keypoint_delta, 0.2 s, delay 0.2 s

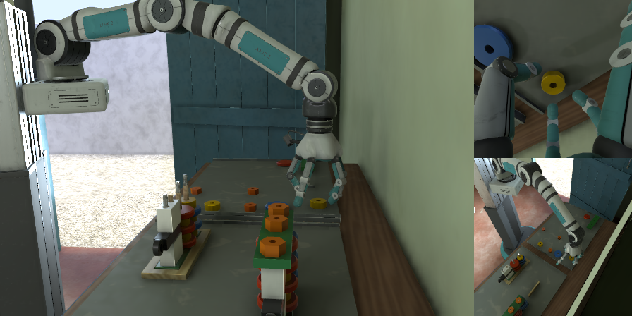R 183 314 1000, 0 100 0, 97 0 -24, 63, tips 0 -39 147, 113 -37 129, 23 32 147, -23 32 147, -111 -36 131. Base. Camera 358, -1 22 98, 100 3 0

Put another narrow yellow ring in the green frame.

R501515500529499492471499507t500512500i500500500m490486500r511486500l498500498 B500500500
